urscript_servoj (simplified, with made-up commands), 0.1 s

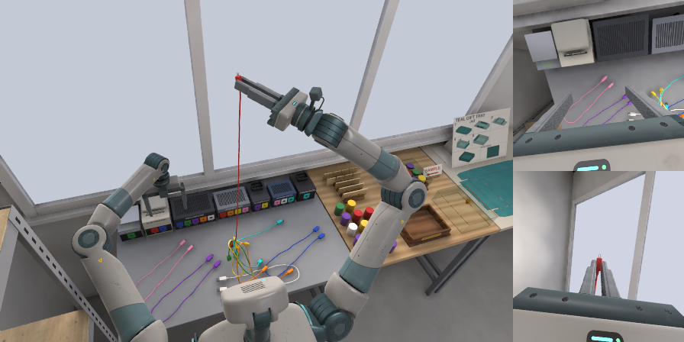R joints 148 44 -83 96 -92 37 -133, 526 -97 897, 72 66 19, 68 -73 -3, 12. L joints 107 26 -94 74 -77 98 -132, 702 171 255, 0 0 -100, 0 -100 0, 128. Torso joints 635. Base. Camera -217 120 1348, 67 -24 -71, -31 -95 3
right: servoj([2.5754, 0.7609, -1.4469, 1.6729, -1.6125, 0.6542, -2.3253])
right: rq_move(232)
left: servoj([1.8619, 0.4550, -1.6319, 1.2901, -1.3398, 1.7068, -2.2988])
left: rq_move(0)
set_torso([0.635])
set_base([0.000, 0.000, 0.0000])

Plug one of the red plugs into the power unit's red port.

right: servoj([2.5754, 0.7606, -1.4470, 1.6727, -1.6128, 0.6538, -2.3264])
right: rq_move(254)
set_base([0.000, 0.000, -0.0001])
